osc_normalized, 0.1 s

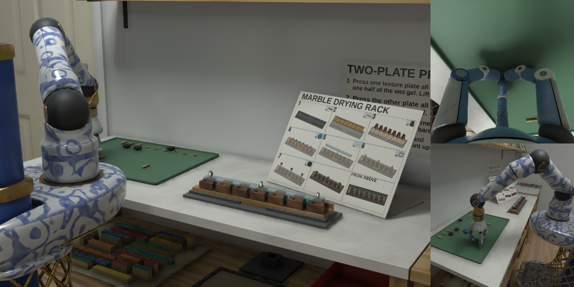R 464 351 15, -1 0 -100, 72 -70 -1, 10, tips 0 -13 132, 11 6 132, -11 6 132. Base. Camera -942 -1125 597, 80 54 -26, 56 -83 -1

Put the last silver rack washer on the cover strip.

[0.001, 0.001, 0.033, 0.000, 0.000, 0.000, 1.00, 0.000, 0.000, 0.000, 0.000, 0.000, 0.000, 0.000, 0.000, 0.000, 0.000, 0.000, 0.000]
